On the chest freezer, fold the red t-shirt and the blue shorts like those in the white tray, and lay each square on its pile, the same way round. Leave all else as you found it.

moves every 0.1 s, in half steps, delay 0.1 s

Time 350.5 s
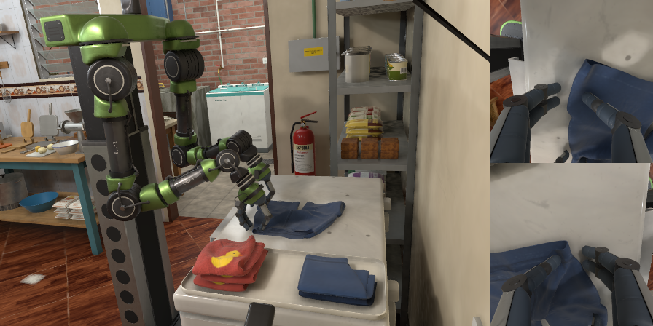C518 R497642532502600508411498546031t500476645i512524646m488524647e398609526 L502642578493600493597505478031t500525645i512476646m488476646e428608643

L498504501
hold
Rt500498500
Rt500498501
hold
R498504499t500503501i500495500m500495500 L498504499t500496500i500505500m500505500
R501506498t500504500 L502504501
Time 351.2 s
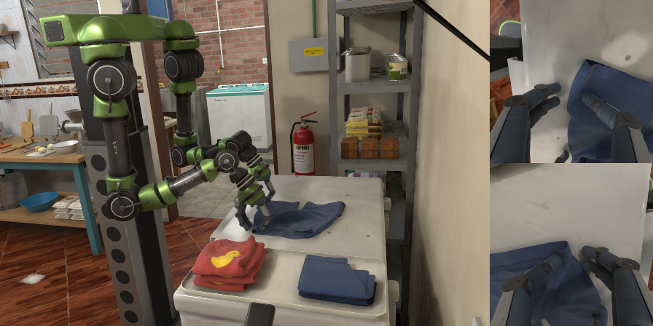C518 R497642532502600508411498546031t500476645i512524646m488524647e397609526 L502642578494600493597504478031t500525645i512476646m488476646e428608644

R503506497t500505500m500495500 L504506499
R503506497t500505500i500495500m500495500 L504506499t500496500i500505500m500505500
R503506497i500495500m500495500 L504506499t500497501i500505500m500505500
R503506497t500504500m500495500 L504506499t500497501
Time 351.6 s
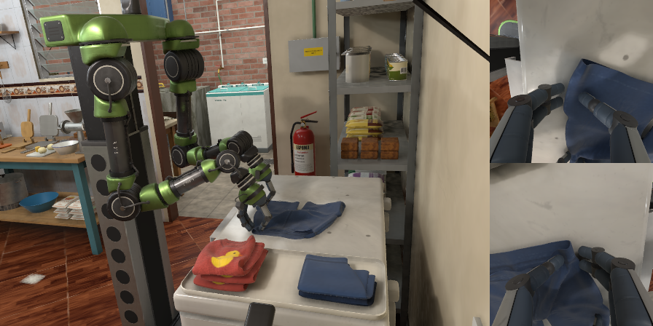C518 R498642531503600508411498546020t500481645i512518646m488518647e398609526 L503642578494600493597504478020t500519645i512482646m488482646e428608643

R503506497t500504501i500495500m500495500 L504506499t500497501i500505500m500505500
R503506497i500495500m500495500 L504506499t500497501i500505500m500505500
R503506497t500503501i500495500m500495500 L504506499t500497501i500505500m500505500
R503506497t500504500i500495500m500494500 L504506499t500497501i500505500m500505500
